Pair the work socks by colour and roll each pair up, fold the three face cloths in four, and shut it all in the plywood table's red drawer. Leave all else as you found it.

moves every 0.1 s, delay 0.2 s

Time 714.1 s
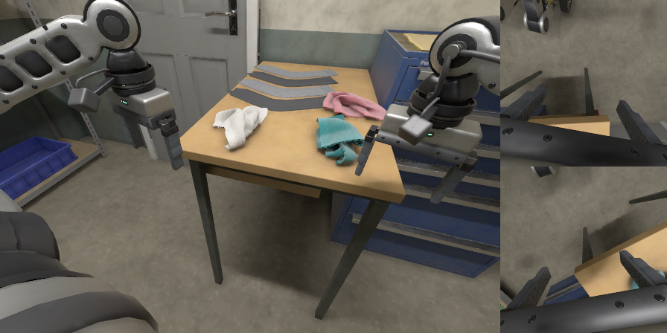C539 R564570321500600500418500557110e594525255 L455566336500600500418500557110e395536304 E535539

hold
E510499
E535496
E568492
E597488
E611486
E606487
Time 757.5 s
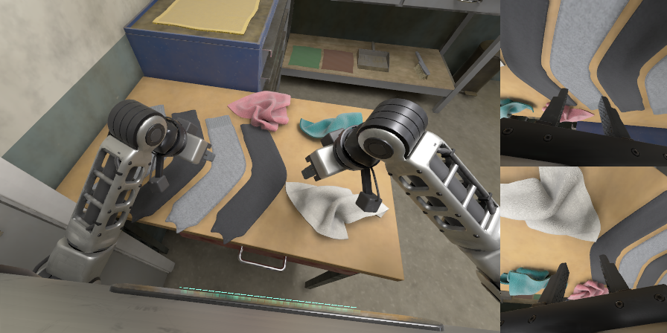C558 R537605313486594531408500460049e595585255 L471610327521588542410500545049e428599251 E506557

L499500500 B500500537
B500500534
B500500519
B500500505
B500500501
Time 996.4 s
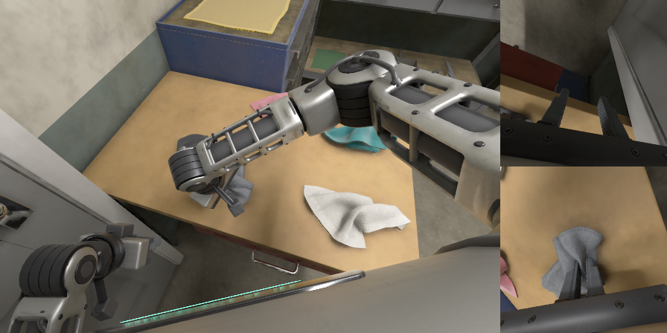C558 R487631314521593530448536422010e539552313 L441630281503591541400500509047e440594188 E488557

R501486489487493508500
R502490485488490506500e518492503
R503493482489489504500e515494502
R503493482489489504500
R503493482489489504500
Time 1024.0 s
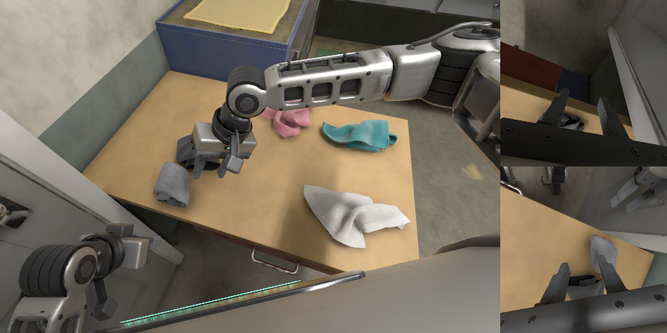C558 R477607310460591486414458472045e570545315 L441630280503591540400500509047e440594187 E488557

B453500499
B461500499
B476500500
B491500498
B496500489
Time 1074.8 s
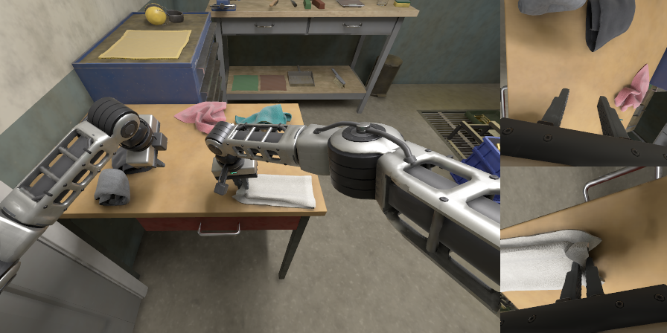C549 R495637346519597512402519505008e538556299 L440609353499588547498453588046e405582268 E500549

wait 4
R501494500499500502500
R503487500498500504500
R504484500497500506500
R505482501498500506500
R510482500499500508500
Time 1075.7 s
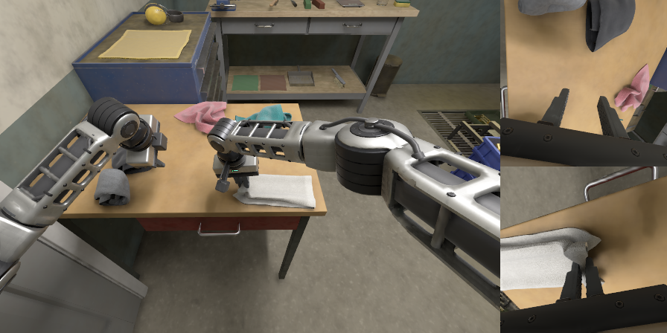C549 R496634346516598510401516504008e541555301 L440609352499588547498453588046e405582268 E500549

R516482499500500511500
R520482499500500512500
R520483499500500512500
R520486499500500512500
R522490498500500513500e543496492
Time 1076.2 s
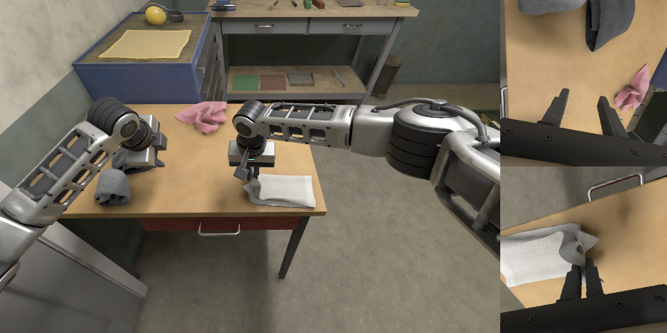C549 R502625346500600509400499504008e561550303 L440609353499588547498453588046e405582268 E500549

R523492498500500513500
R523492499500500513500
R522497498500500514500
R523502499501500514500
R523504499501500514500
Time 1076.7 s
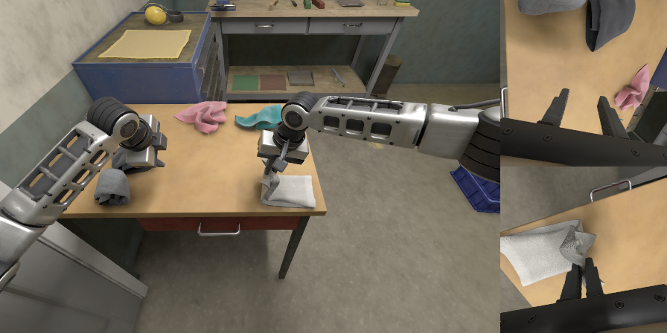C549 R514618345477597509403476504008e583549298 L440609353499588547498453588046e405582268 E500549

R522504499501500514500
R520507499501500513500
R517511499501500511500
R516512499500500511500
R515512499500500510500
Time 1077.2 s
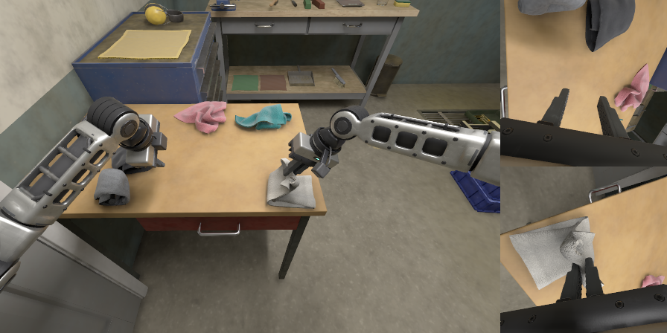C549 R526620345453588511412453504008e599554288 L440609353499588547498453588046e405582268 E500549

R512514499501500509500
R509515499501500508500
R508515499500500508500
R507513500500500507500
R504508500
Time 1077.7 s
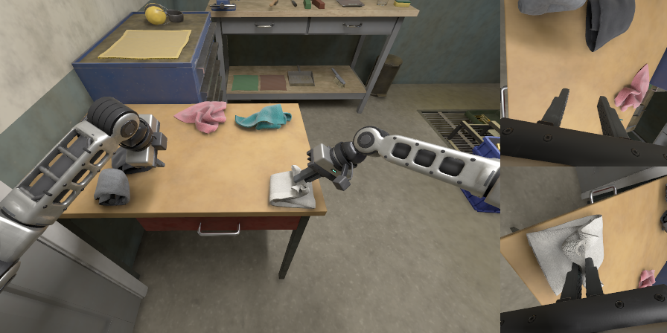C549 R533628344439578512422438503007e603561280 L440609353499588547498453588046e405582268 E500549

R501503499
hold
hold
R500497500500500501524
R501495500
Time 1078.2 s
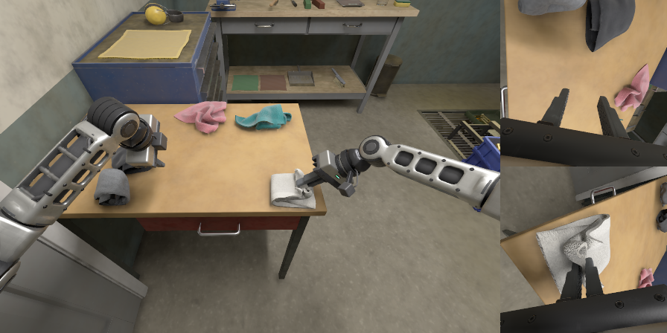C549 R535631344434574512425433503007e603564278 L440609353499588547498453588046e405582268 E500549

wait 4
R500500500
hold
hold
R510494499
R520489498e512489495
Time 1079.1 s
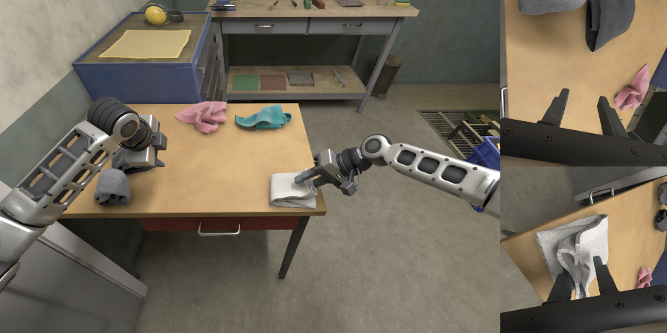C549 R536630344433574512426433503031e604564278 L440609353499588547498453588046e405582268 E500549

R525486498500500499500
R523486498499500498503
R516486501499500494500
R509485504500500490503
R506484505500500488500
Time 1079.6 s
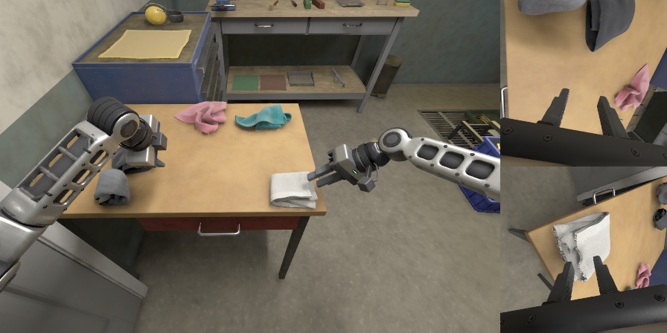C549 R545625343435575511425434504034e609559275 L440609353499588547498453588046e405582268 E500549

R506484505499500487503
R506483505499500486500
R506484505499500487500
R504490504
R501497502500500498500
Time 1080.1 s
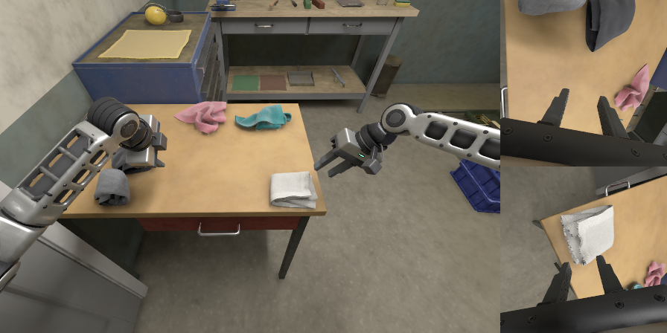C549 R549616346453587511412452504040e610551279 L440609352499588547498453588046e405582268 E500549

hold
hold
hold
hold
B503500500
B513500500
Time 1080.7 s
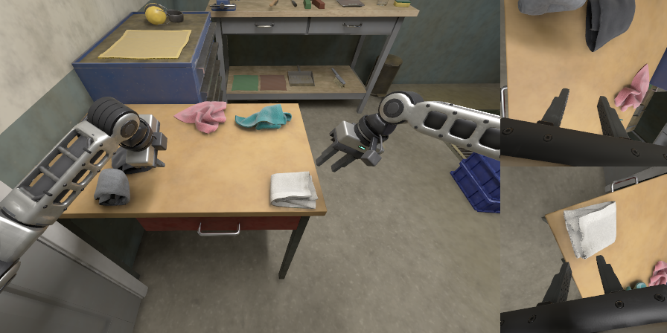C549 R550613347458590511409458504040e609549281 L440609353499588547498453588046e405582268 E500549

B527500500
B541500500
B552500500
B558500500
B561500500
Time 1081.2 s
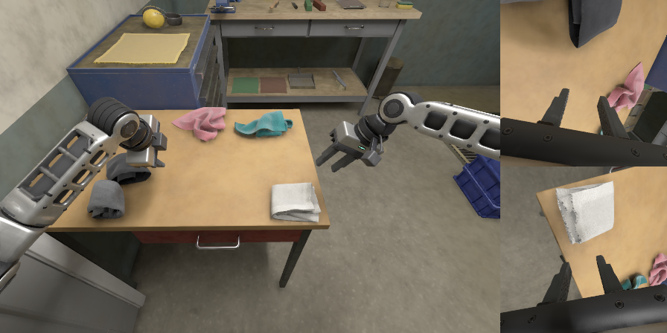C549 R550613347458590511409458504040e609549278 L440609353499588547498453588046e405582265 E500549

B559500500
B554500500
B545500500
B534500500
B521500500
